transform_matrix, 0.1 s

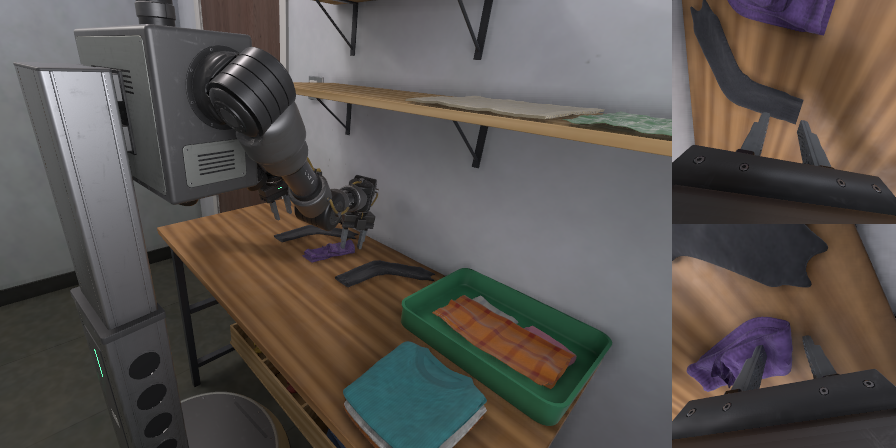R 583 -64 17, -12 7 -99, 85 -51 -14, 52. L 447 138 107, 24 -3 -97, -97 9 -25, 40. Base. Camera -268 -745 585, 68 61 -41, 68 -73 5
right matrix: 0.510 0.852 -0.117 0.583 0.860 -0.506 0.068 -0.064 -0.002 -0.135 -0.991 0.017; gripper: 0.052
left matrix: -0.093 -0.965 0.245 0.447 -0.996 0.090 -0.025 0.138 0.003 -0.246 -0.969 0.107; gripper: 0.040
base: 0.000 0.000 0.000

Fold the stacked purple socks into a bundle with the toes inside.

right matrix: 0.510 0.850 -0.130 0.580 0.860 -0.504 0.079 -0.063 0.002 -0.152 -0.988 0.015; gripper: 0.040
left matrix: -0.093 -0.965 0.244 0.447 -0.996 0.090 -0.026 0.138 0.003 -0.245 -0.969 0.107
